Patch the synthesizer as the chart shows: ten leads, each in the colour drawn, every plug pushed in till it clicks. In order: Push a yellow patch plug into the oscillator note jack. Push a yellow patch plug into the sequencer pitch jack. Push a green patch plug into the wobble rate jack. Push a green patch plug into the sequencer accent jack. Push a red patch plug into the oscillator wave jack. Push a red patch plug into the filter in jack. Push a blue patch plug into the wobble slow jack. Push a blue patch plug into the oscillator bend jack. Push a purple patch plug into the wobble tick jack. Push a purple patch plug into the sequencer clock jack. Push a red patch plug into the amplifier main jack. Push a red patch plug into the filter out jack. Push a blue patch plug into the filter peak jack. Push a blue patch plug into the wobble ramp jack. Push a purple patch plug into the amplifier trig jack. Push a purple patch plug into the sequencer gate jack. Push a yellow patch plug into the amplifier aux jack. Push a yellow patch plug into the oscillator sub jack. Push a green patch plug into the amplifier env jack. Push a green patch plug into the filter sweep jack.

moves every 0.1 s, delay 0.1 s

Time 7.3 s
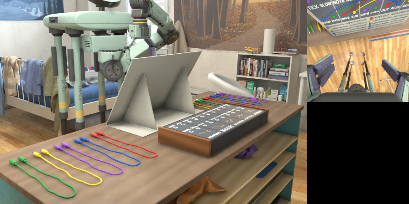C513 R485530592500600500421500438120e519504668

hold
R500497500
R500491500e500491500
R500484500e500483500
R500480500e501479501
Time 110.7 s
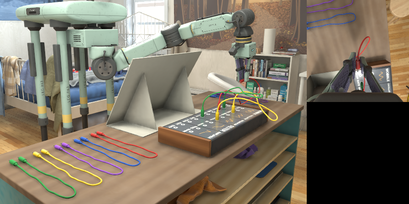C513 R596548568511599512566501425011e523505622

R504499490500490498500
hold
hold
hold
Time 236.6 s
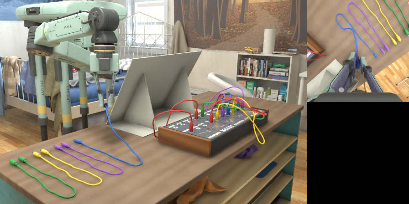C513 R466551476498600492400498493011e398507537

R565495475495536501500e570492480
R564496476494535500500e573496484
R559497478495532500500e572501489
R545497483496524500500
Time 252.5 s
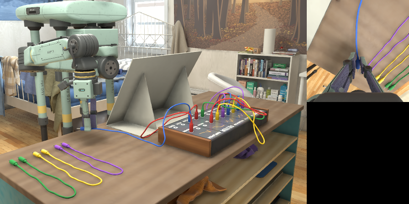C513 R448568478502600500487500401011e384525541

R511464497499537498500e510476500
R518472494498537498500e514480496
R528480491498537498500e521481491
R535488489497537499500e526483488
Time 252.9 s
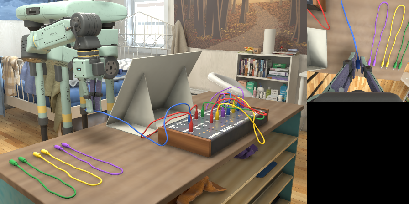C513 R453554477503600496439499420011e387515541

R541493487497537499500e532484485
R542496487497537500500e535486485
R542496487496537499500e537486486
R543496487496537499500
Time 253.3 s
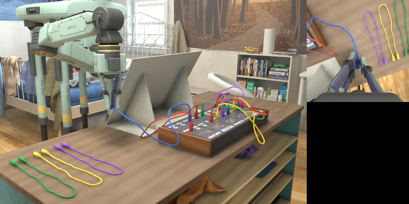C513 R470551472500600492408497462011e400509535

R543496487496537499500
R543497487497537500500
R542496487496537500500e549492490
R542496487496536499500e550493493
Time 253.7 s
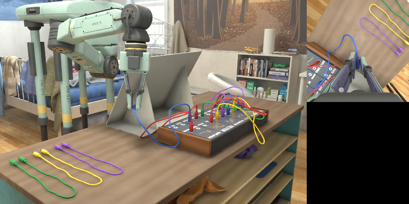C513 R487549466495599488401497513011e418505529

R540496487496535499500
R536497489497531500500
R529498491497525500500
R520499494497517500500
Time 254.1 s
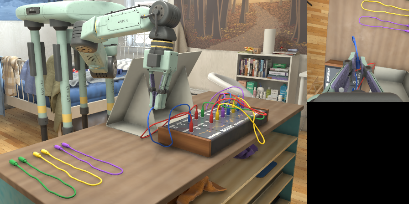C513 R503548461489599488418498557011e439504526

R510499496498509500500
hold
R500500500
R499500500499500499500
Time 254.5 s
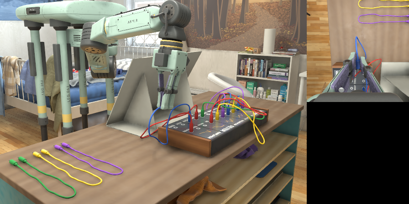C513 R507548460488598487425499566011e447505526

hold
R500500500500500500500
hold
hold
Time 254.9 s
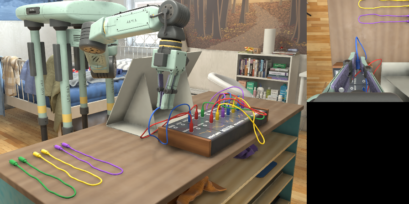C513 R507547460488598487425500566011e446505526

hold
R502503500e501497502
R506511500500499500500e503497502
R510522501e505497502
R512533501500499500500e507497502
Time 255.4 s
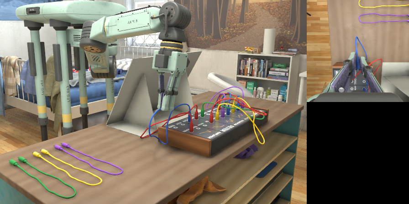C513 R508549460488598487425500566011e447504526

R511540501e507495503
R507539500e507495503
R503535500e506495503
R499526499500501500500e504496502
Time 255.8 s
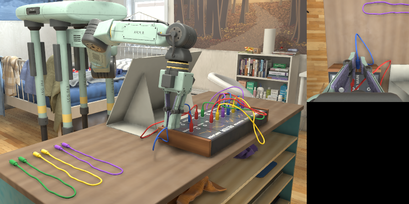C513 R512564460488598487424500565011e451503527

R499514499e502498501
R500505500e500498501
hold
hold
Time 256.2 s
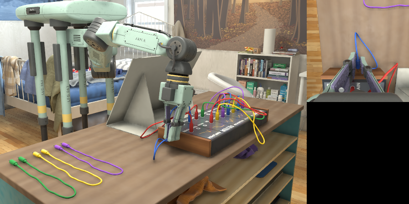C513 R512572460488598487425499566011e452502528

hold
R501500501499501499500
R503499503e497502499
R504496504e497504498
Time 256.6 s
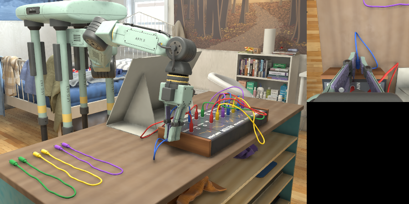C513 R512571460489598486425501566011e451501528

R503495503e498504498
R503492503e499501499
R504491504e499501499
R505490505e499501499
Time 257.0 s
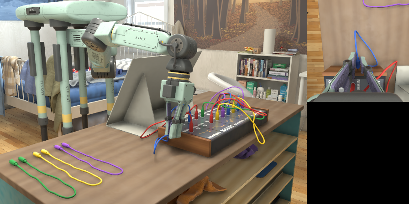C513 R513569461488598486425501566011e450503528

R505492506e500501499
R505493507e500502499
R506494507e500503499
R506496507501500500500e500503499
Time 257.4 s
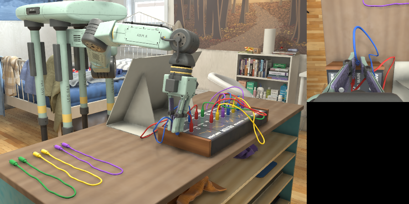C513 R515566464488598486425501566012e450503527

R506498507501500500494e500504498
R504499505501500500494e499505498
R502500502500500500494e498505498
hold
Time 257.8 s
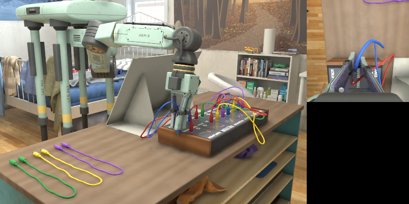C513 R517565466488598487425500566011e450504527

R500498500
R500489500501500499500e499502499
R500476500e499502500
R500460500501500496500e498498501
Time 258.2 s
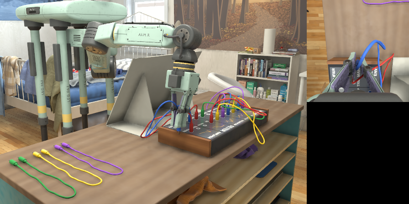C513 R517562466489599487425501566010e450505526

R501446501502500493500e499489505
R503438505503500491500e501482508
R509438513503499491500e505481510
R521454529502499493500e506489506
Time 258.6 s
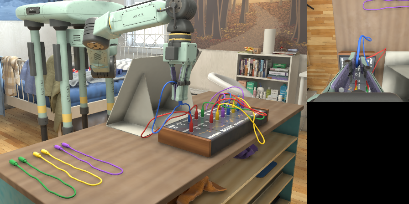C513 R518540467499599490425506566010e449501528

R532471544502500496500e506492505
R538488553502500499500
R539496555502500500500e512501502
R540500557502500499500
